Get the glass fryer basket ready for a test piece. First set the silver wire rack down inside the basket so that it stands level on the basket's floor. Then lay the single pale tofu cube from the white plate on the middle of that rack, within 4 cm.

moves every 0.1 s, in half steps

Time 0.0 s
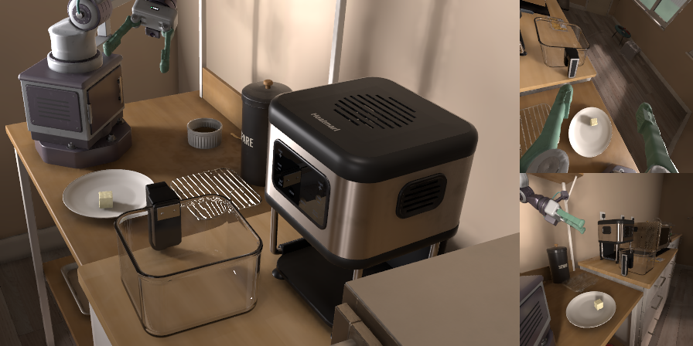C530 R445615559474552419404479517100

R500500500500500500466
R504502487500502494500
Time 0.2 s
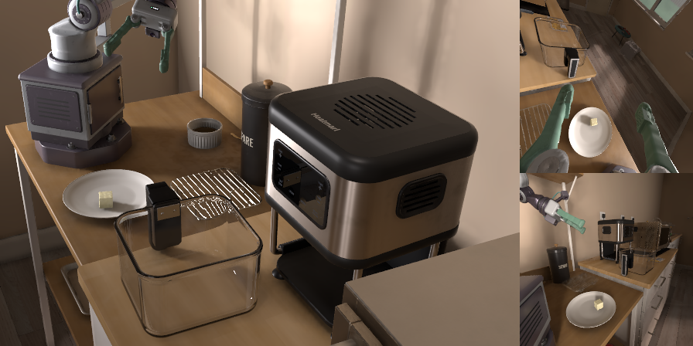C530 R445615559474552419404479517098

R507504468501506484500
R514514443504508474500
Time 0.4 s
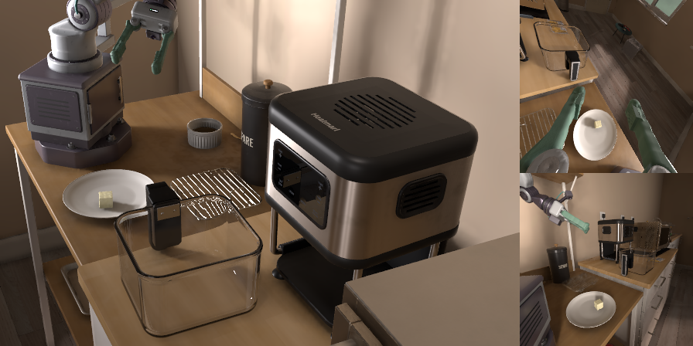C530 R446616554476555420403487520066

R522526418507508466500
R526540402510498468500
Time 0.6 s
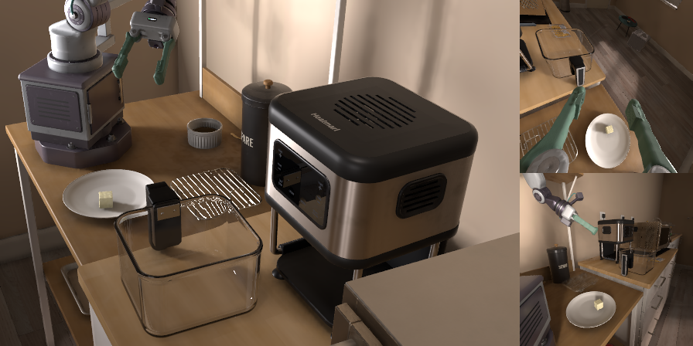C530 R448618547479559422403496522066

R527550395510482477500
R527556398512470487500
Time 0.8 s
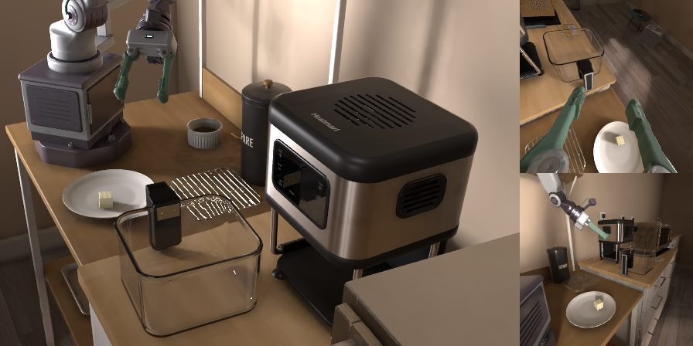C530 R452626533492564424401505514066

R527562406514462494500
R525564418516456501500
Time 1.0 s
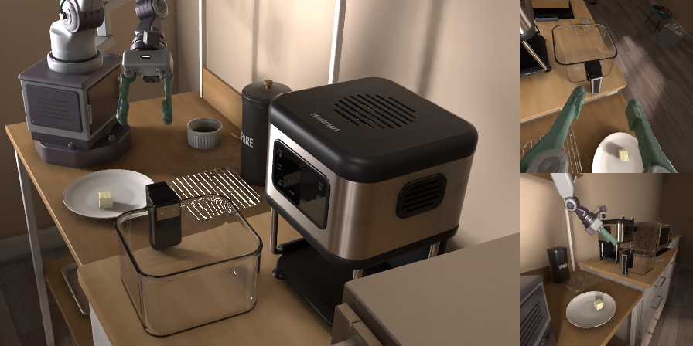C530 R454633523504569428400505500066

R523566429519454503500
R521564441520454505500
